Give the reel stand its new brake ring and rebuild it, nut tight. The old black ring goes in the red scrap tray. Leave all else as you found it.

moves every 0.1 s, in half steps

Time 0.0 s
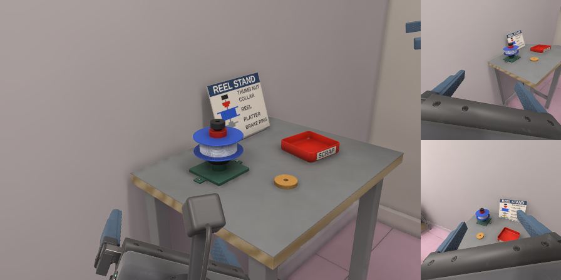C523 R597527435407518533531487594110e732606445 L485564332479517596589544512110e506660213

R501496496 L500498498
R492500499496504499500
R480504501492508497500
R471506501489512494500
R469508503487512494500
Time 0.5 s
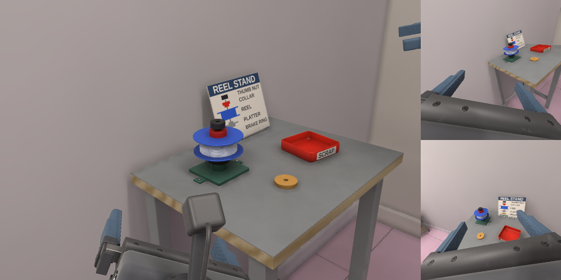C523 R593529436410522538537493593110e734597447 L485564332479517596589544512110e506660213

R471508503487512496500
R471506501488512496500
R475506504488512496500e550344490
R487504506490512496500e570326469
R493504503492508497500e566326456
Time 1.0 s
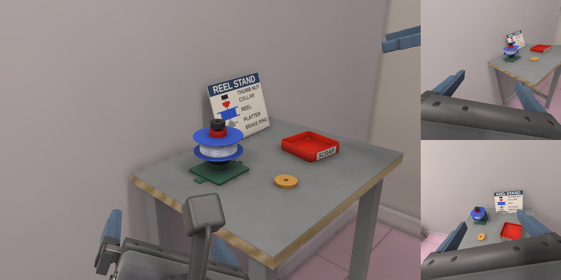C523 R586531438415530544547501588110e744564445 L485564332479517596589544512110e507660212

R488504498494506497500
R484502497494504497500
R484502497494504497500
R486504500494504497500
R488502500494506499500
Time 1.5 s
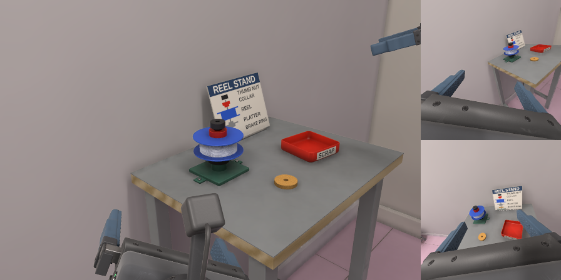C523 R582533438418534546550504586110e750531437 L485564332479517596589544512110e506660213

R488500498494506499500
R488502498494506497500
R488502500494506497500
R488502500494506497500
R486502500494506497500
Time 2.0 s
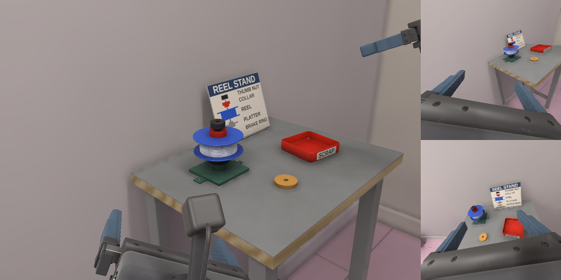C523 R579534439422538549555508583110e746518435 L485564332479517596589544512110e506660213

R471508501488512496500
R455514505479520492500
R440520506473524490495
R430524507469530489500
R423528510468534487492
